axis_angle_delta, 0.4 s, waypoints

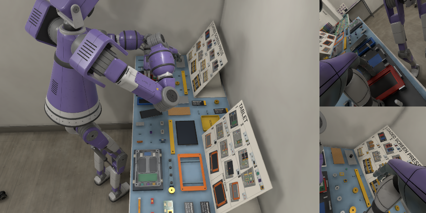R 432 -154 219, 0 0 -100, 100 0 0, 96, tips 15 -12 123, 21 106 124, 4 106 125, -13 107 122. L 429 15 28, 3 -2 -100, 68 73 1, 59, tips 16 -9 125, 24 -84 125, 7 -83 125, -10 -44 56. Base. Camera -406 -934 1112, 48 48 -74, 71 -70 0

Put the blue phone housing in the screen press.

left position: 0.0 0.0 0.0; gripper: 6.4; thumb: 0.0 0.2 0.0; index: 0.0 -0.2 0.0; middle: 0.0 -0.2 0.0; ring: 0.0 0.2 0.7
base: 0.0 0.0 0.0
